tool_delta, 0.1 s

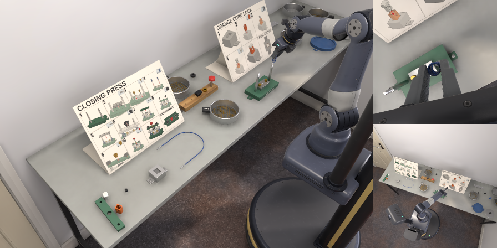R 429 876 1346, -23 91 36, 85 0 53, 19. Base. Camera 1060, 0 71 71, 100 0 0

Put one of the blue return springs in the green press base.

R503500506500500500496 B500500500
